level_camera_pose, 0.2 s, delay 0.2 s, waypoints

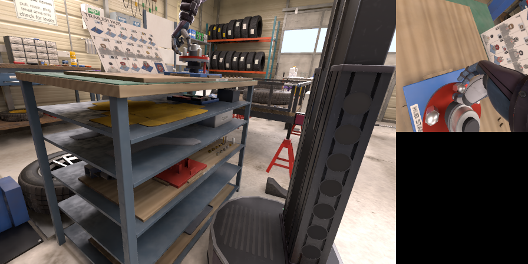R -66 -88 886, 37 93 1, -93 37 -2, 28, tips 12 19 104, 20 59 105, 5 60 105, -8 33 50, -18 33 45. Base. Camera 891, 2 30 95, 100 -5 0
R484478472537593501407537498028t500500500i500500500m500500500r500500500l500500500 B500500500

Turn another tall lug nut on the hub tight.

R484478472519593533453538420032t501499500i500502500m501502500r499501505l501500504
